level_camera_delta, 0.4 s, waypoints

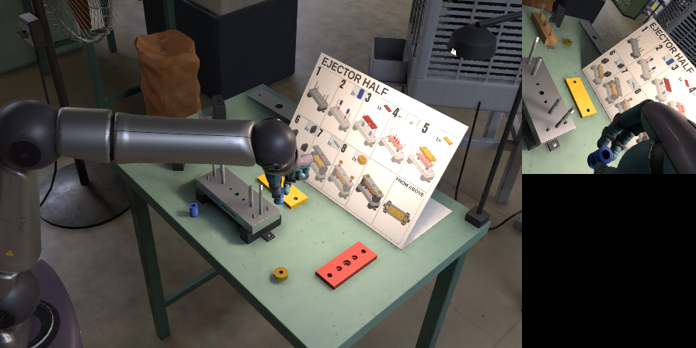R 37 720 812, 1 100 3, 29 -3 96, 11, tips 15 33 124, 24 62 125, 5 56 125, -10 42 56, -22 42 51. Base. Camera 918, 0 64 77, 100 0 0

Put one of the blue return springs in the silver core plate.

R451518594500464500489t500510497i499494499m500496498r500500500l500500500
